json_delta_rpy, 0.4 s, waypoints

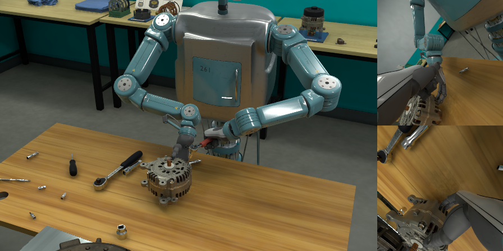R 522 -17 94, 99 15 0, 0 1 -100, 80, tips 15 -1 125, 21 94 125, 4 94 125. L 453 89 126, 8 -20 -98, 30 94 -17, 0, tips 54 -100 78, 23 -43 56, 5 -41 54. Base. Camera 1671 512 958, -81 -33 -48, -38 93 -1

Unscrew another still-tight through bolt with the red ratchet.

{"right": {"position": {"x": 5.9, "y": -16.6, "z": -1.0}, "rotation": {"roll": -0.2, "pitch": -0.1, "yaw": 17.4}, "grip": 0.68, "thumb": {"thumb_x": 3.0, "thumb_y": 54.2, "thumb_z": -9.1}, "index": {"index_x": -1.2, "index_y": -37.0, "index_z": -4.0}, "middle": {"middle_x": 0.3, "middle_y": -19.9, "middle_z": -2.0}}, "left": {"position": {"x": 0.2, "y": 0.0, "z": 0.3}, "rotation": {"roll": 0.0, "pitch": -0.1, "yaw": 0.0}, "thumb": {"thumb_x": -0.1, "thumb_y": 0.0, "thumb_z": 0.1}, "index": {"index_x": 0.0, "index_y": -4.6, "index_z": -0.7}, "middle": {"middle_x": 0.0, "middle_y": -5.0, "middle_z": -1.9}}, "base": {"forward": 0.2, "left": -0.2, "turn_left": 0.0}}
